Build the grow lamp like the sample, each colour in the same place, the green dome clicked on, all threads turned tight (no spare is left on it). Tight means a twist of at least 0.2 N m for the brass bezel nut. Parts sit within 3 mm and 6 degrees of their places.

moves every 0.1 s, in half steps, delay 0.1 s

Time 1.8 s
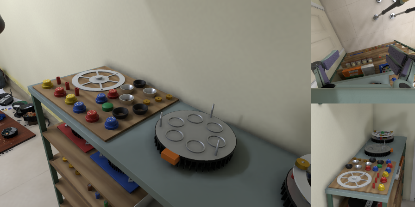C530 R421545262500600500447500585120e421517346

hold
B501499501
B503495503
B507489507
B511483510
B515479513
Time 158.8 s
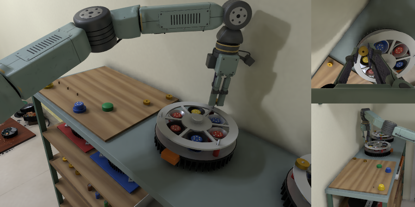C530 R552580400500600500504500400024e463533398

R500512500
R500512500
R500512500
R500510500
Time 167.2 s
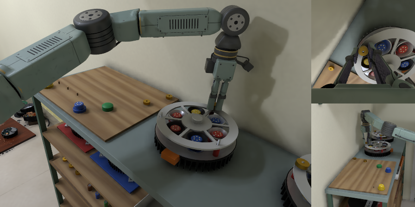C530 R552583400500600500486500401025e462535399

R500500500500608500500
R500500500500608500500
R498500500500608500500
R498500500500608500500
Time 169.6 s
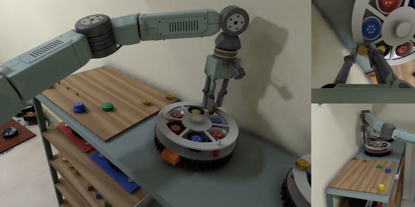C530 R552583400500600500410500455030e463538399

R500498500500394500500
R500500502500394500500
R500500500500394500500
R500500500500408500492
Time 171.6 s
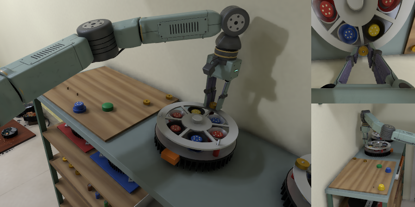C530 R552583400501600500446501584024e463541400

R497500503500522502506
R497500503500442500500
R500500500500400500500
R502500500500392500500
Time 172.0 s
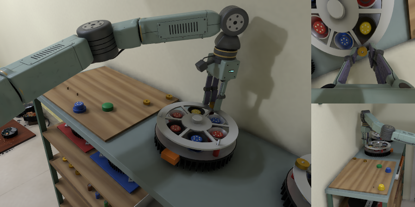C530 R551583400500600500454500589031e463541400

R502500500500392500500
R500500500500392500500
R498500500500392500500
R498500500500392500500
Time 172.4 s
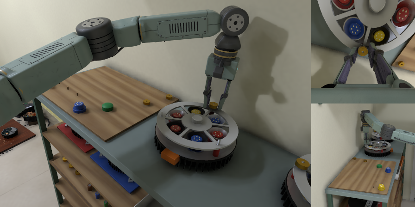C530 R552583400500600500405500531031e463540400

R500500500500392500500
R502500500500394500500
R500500500500392500500
R500500500500394500500
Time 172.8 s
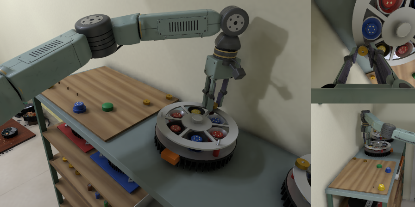C530 R552583400500600500416500446031e462537399

R500500500500394500500
R500500500500394500500
R500500500500394500500
R500498500500400500500
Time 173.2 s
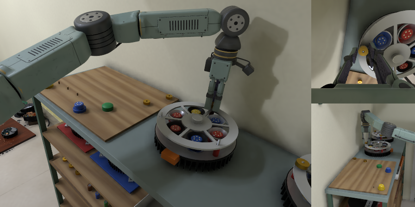C530 R552583400500600500469500405031e462536399

R500500500500436500500
R500500500500476500500
hold
hold
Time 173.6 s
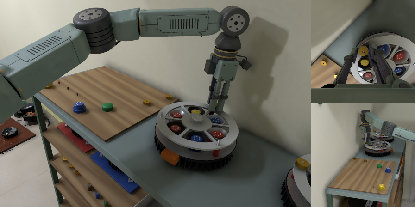C530 R552583400500600500516500401031e462534398

R500500500500544500492
R500500500500588500500
R500502500500608500500
R500502500500606500500
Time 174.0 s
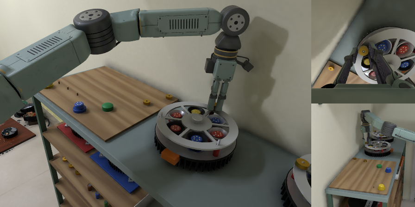C530 R552583400500600500486500401027e462535399

R500500500500608500497
R500500500500608500500
R498500500500608500500
R498500500500606500500
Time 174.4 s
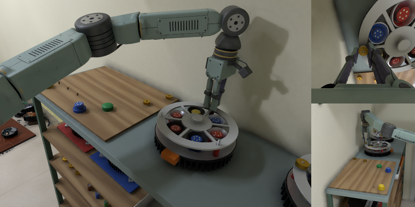C530 R552583400500600500420500440024e463537399

R498500500500606500500
R498500499500606502500
R498500499500608502500
R498500500500606500500
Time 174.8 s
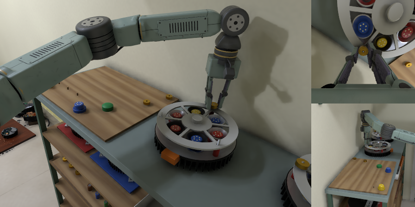C530 R552583400500600500401500513024e463539400

R496500501500608500500
R496500501500610502500
R496500501500608502500
R496500501500594502506
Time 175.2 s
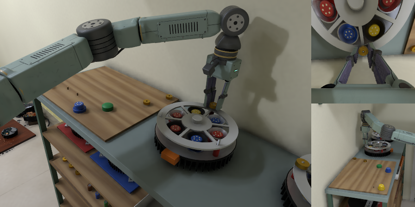C530 R552583400501600500439500579024e463541400

R496500501500522502500
R499500502500442500500
R500500500500400500500
R500500500500392500500
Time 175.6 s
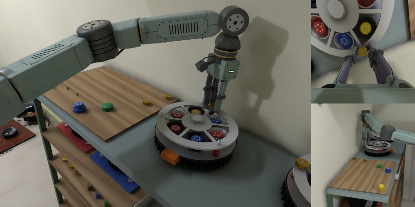C530 R551583400500600500445500584030e463541400

R500500500500394500500
R500500500500392500500
R500500500500394500500
R500500500500394500500
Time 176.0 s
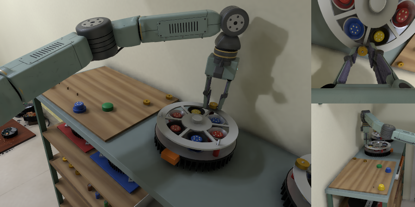C530 R551583400500600500404500530030e463539400

R500500500500394500500
R500500500500396500500
R500500500500394500500
R500500500500392500500
